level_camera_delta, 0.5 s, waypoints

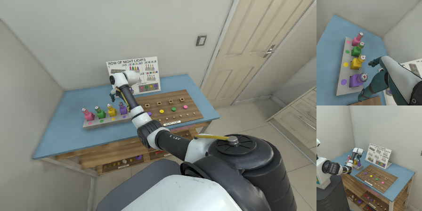R -258 526 493, 0 100 -1, -96 0 27, 95, tips 15 -9 124, 23 99 126, 6 102 126, -10 40 66, -21 39 59. Base. Head -32 49. Camera 680, 0 76 65, 100 0 0

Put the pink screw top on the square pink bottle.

R572480510501500500468t500514500i500482499m500477499r500500500l500500500 B500500500
